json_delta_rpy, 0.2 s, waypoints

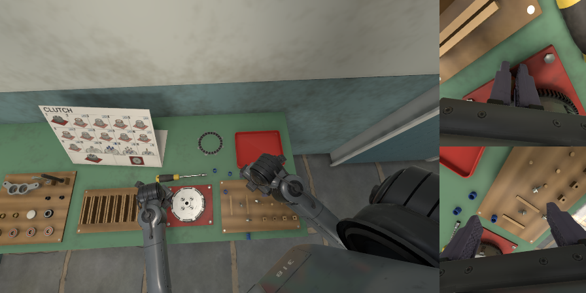R 230 -221 932, 0 0 -100, -99 -15 0, 94. L 421 83 782, 0 0 -100, 15 -99 0, 12. Base. Head -39 69. Camera 203 -36 1667, 28 -23 -93, -64 -77 0

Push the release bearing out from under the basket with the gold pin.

{"left": {"position": {"x": 0.1, "y": 0.1, "z": 0.2}, "grip": 0.00}}
